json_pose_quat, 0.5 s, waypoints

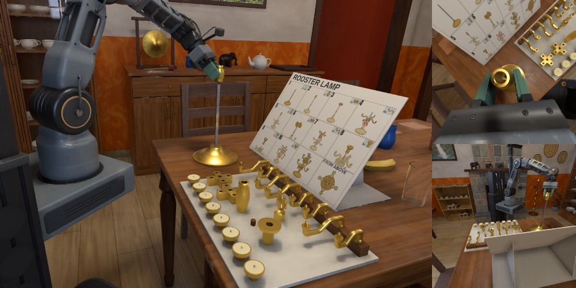R 535 -164 1072, 15 -65 -74, -97 -23 0, 35. Base. Camera -406 -669 1211, 83 44 -35, 48 -88 4
{"arm": {"position": [0.535, -0.164, 1.072], "rotation": [0.223, 0.731, -0.580, 0.281], "gripper": 0.035}, "base": [0.000, 0.000, 0.000]}

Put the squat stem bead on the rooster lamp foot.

{"arm": {"position": [0.535, -0.163, 1.057], "rotation": [0.218, 0.734, -0.578, 0.284], "gripper": 0.001}}
